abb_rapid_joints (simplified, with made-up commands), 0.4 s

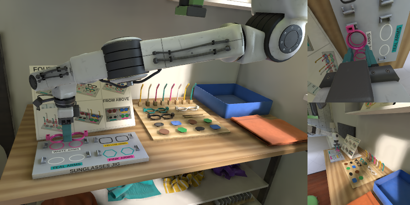R joints -95 79 109 54 -93 -69 123, 585 540 61, 0 -1 -100, -99 -14 0, 38. Torso joints 461. Base. Camera -172 419 508, 90 -23 -37, -21 -97 9
MoveAbsJ [-95.1,79.4,108.5,53.6,-92.7,-69.3,122.5], v10, fine, tool0;
g_MoveTo 37.7;
Set_torso [461.3];
Set_base [0.0,0.0,0.0];

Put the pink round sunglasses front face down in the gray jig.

MoveAbsJ [-94.2,77.8,108.4,50.7,-92.1,-68.1,123.8], v50, fine, tool0;
g_MoveTo 33.2;
